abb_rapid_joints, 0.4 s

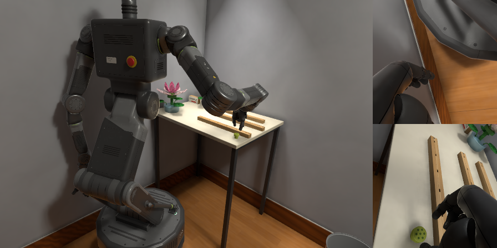R joints -45 40 43 106 88 -69 -65, 197 -478 830, 0 1 -100, 77 64 0, 26, tips 15 19 124, 15 75 126, 6 44 74, -10 40 66, -21 39 60. L joints -24 14 -30 33 -12 -13 43, -154 288 415, -67 10 -73, -74 -3 67, 96, tips 15 12 123, 21 -106 124, 4 -106 125, -13 -107 122, -28 -104 102. Torso joints 352. Base. Camera -910 -615 1256, 87 33 -36, 37 -93 3
T_ROB_R: MoveAbsJ [-45.5,40.2,42.9,106.5,88.3,-68.9,-65.3], vmax, fine, tool0;
T_ROB_R: g_MoveTo 25.5;
T_ROB_R: Set_thumb [15.3,18.7,124.2];
T_ROB_R: Set_index [15.2,75.0,125.7];
T_ROB_R: Set_middle [5.8,43.5,74.2];
T_ROB_R: Set_ring [-9.7,39.9,66.0];
T_ROB_R: Set_little [-21.0,39.4,59.6];
T_ROB_L: MoveAbsJ [-23.6,13.6,-29.9,32.8,-12.3,-13.2,42.5], vmax, fine, tool0;
T_ROB_L: g_MoveTo 96.0;
T_ROB_L: Set_thumb [15.1,12.0,123.1];
T_ROB_L: Set_index [21.1,-105.7,124.2];
T_ROB_L: Set_middle [4.0,-106.2,125.3];
T_ROB_L: Set_ring [-12.5,-106.9,121.5];
T_ROB_L: Set_little [-28.1,-104.4,102.2];
Set_torso [352.4];
Set_base [0.0,0.0,0.0];

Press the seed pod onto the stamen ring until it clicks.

T_ROB_R: MoveAbsJ [-44.0,39.8,40.5,104.4,87.5,-67.7,-66.9], vmax, fine, tool0;
T_ROB_R: Set_thumb [14.6,18.1,124.2];
T_ROB_R: Set_index [15.1,75.5,125.6];
T_ROB_R: Set_middle [5.7,43.6,74.3];
T_ROB_R: Set_ring [-9.8,40.1,65.4];
T_ROB_R: Set_little [-21.5,39.5,59.0];
Set_base [0.1,0.1,0.0];
